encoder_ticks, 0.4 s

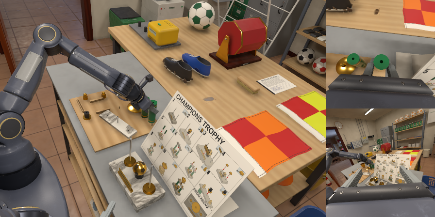R joints 19 -18 -46 120 58 92 64, 284 -343 358, 75 66 -7, 65 -75 -12, 110. L joints 27 47 48 98 80 -47 72, 626 181 122, 64 2 -76, 4 -100 0, 33. Torso joints 540. Base. Camera 155 -562 876, 44 62 -65, 86 -50 10
2260,1842,1530,3410,2710,3096,2772,110,2353,2582,2595,3167,2955,1515,2865,33,540,0,0,2048

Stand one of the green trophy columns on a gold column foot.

2259,1843,1530,3410,2710,3096,2772,110,2368,2449,2693,3228,3127,1501,2737,0,540,0,0,2048
